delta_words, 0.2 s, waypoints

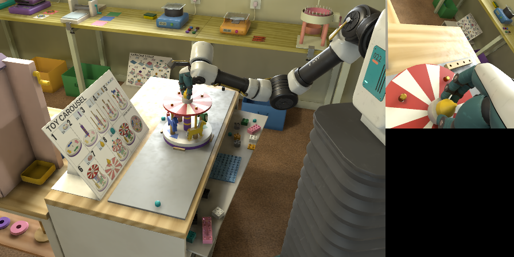R -22 648 1141, -1 100 -2, -36 1 93, 21, tips 16 28 124, 24 63 125, 6 64 126, -10 41 58, -22 41 52. Base. Camera 1652, 0 58 81, 100 0 0

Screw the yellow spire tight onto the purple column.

R right 1 away 1 tipaway 1 cw 22 tipright 1 close 15t498510497i498494498m500494498r500500499l500501498 B500500500
